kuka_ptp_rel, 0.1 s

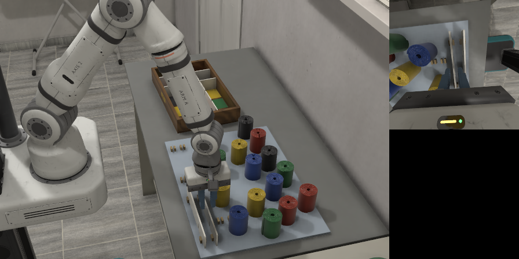R joints 26 31 128 0 21 -115, 426 -178 860, 1 0 -100, -100 2 -1, 18. Torso joints 521. Base. Camera 178 -1071 1804, 19 78 -60, 97 -24 -1

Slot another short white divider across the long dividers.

PTP_REL {A1 0.00, A2 1.22, A3 -0.01, A4 0.00, A5 -1.22, A6 0.00}
GRIP(18.6)
